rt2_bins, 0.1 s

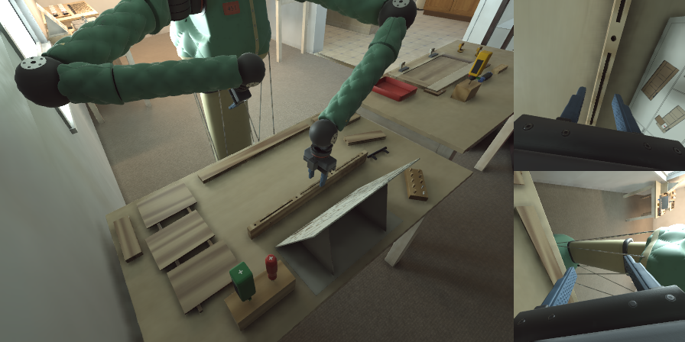R 393 -241 359, -77 -3 -64, -64 -2 77, 80. L 709 -81 83, 0 0 -100, 100 3 0, 45. Base. Camera 1155 -610 782, -62 38 -69, 57 82 -7

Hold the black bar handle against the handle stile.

0 128 128 128 128 128 128 70 128 128 128 128 128 128 151 128 128 128
